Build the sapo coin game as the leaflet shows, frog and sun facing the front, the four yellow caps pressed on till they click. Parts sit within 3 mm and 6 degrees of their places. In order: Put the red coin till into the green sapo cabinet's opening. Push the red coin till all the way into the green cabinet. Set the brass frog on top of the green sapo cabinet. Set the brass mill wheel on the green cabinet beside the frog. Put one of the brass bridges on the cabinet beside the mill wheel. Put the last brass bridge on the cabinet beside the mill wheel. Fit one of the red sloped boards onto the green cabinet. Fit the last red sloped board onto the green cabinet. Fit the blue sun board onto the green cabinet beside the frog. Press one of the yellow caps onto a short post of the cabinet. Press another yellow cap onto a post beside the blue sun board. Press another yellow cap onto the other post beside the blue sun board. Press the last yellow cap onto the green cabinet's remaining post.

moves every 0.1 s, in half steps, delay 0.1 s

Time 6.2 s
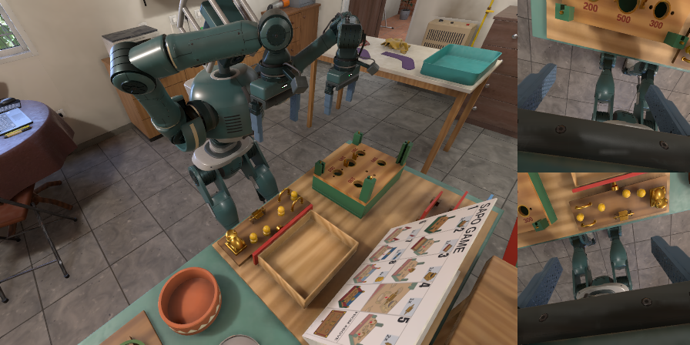C543 R507585383500600500425500434110e433543387 L561608448501600500425500434110e578566520

hold
R500494500 L500494500
R500482500e500482500 L500482500e500482500
R500466500e500464500 L500466500e500464500
R500452500e500454500 L500452500e500454500
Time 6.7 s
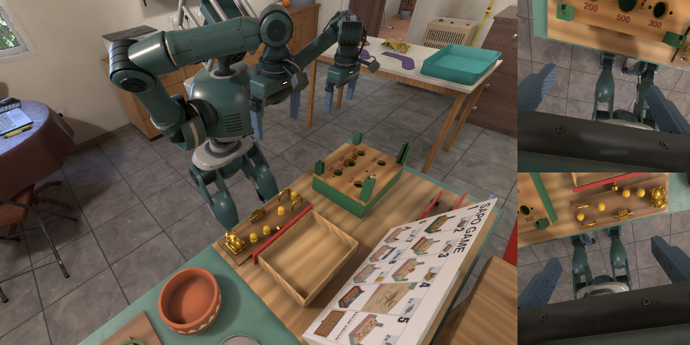C543 R507581383500600500425500434110e433540387 L561603448501600500425500434110e578562520

R500446500e502456502 L500446500e498454498
R500452500e502458502 L500452500e498456498
R500460500e500460500 L500460500e500460500
R500462500e500460500 L500462500e502460500
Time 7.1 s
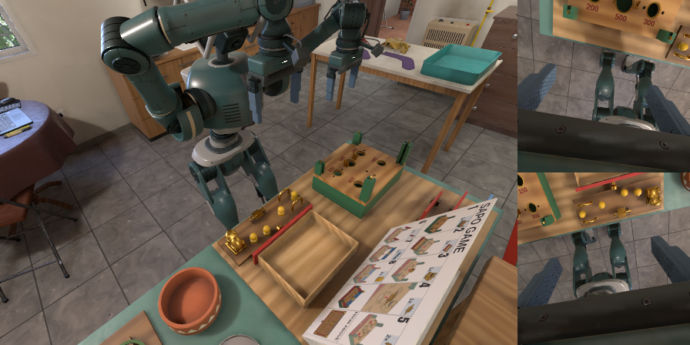C543 R507570383500600500425500434110e433530387 L561593448501600500425500434110e577552520

R500468500e498460498 L500468500e502462502
R500482500e497470497 L500482500e502472502
hold
hold
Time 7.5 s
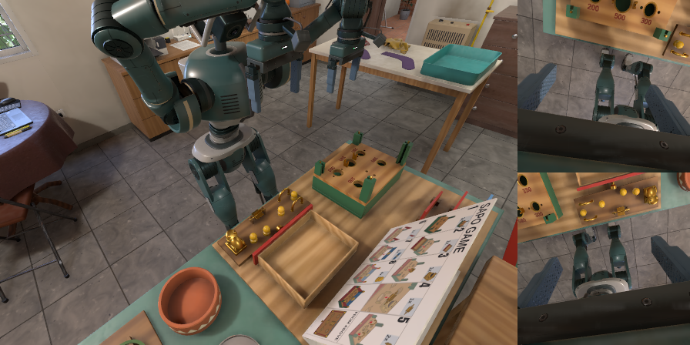C543 R507566384500600500425500434110e433524387 L561589448501600500425500434110e578547520

L500500500
hold
hold
B498498499
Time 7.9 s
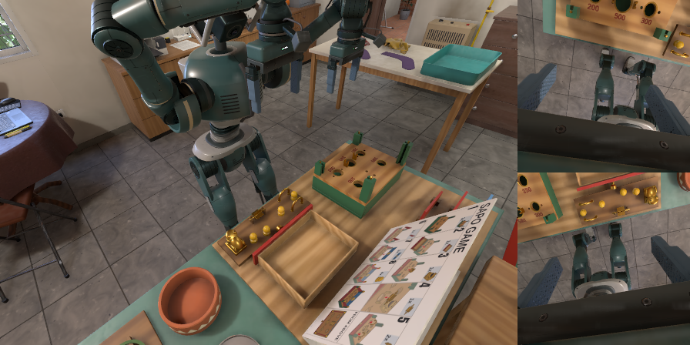C543 R507566383500600500425500434110e433525387 L561589448501600500425500434110e578547520

B495493496
B490486491
B484480487
B480474484
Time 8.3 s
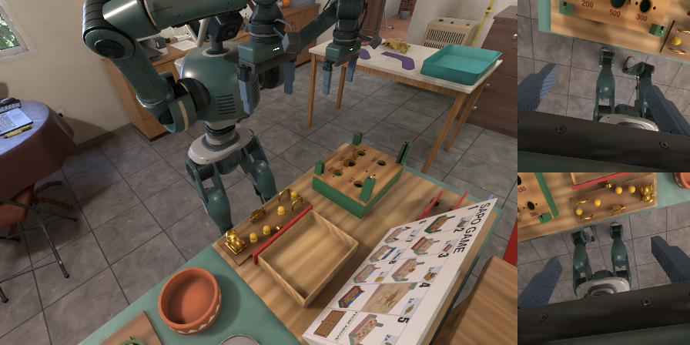C543 R498566382500600500424500436110e424525387 L554589445500600500423500436110e572547517

B477470482
B474468480
B473466478
B473466478
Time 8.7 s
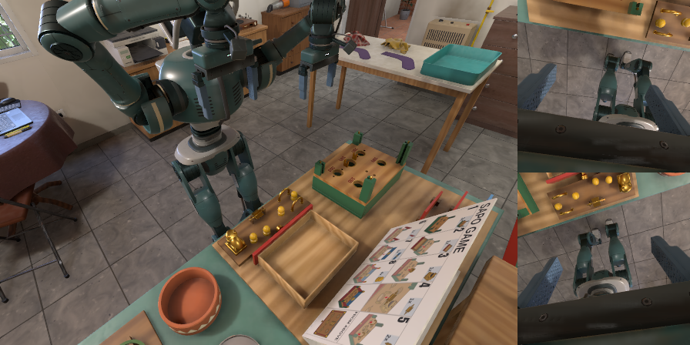C543 R475566379500600500420500440110e402525388 L535589439500600500420500440110e557547510

B474467479
B475469480
B478472482
R500500500 B482477485
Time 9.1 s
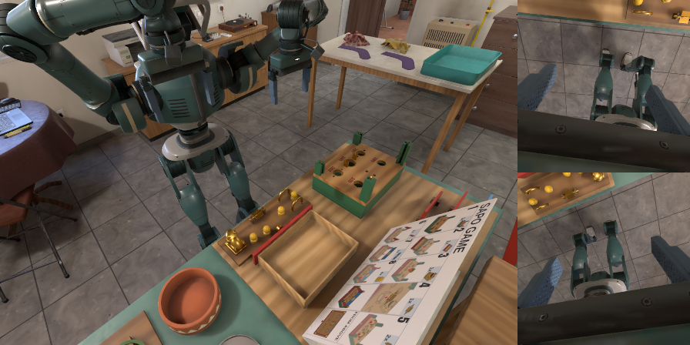C543 R451566378500600500416500445110e379525391 L515589434501600500416501445110e542547503

B487483489
B492489493
B496495497
hold
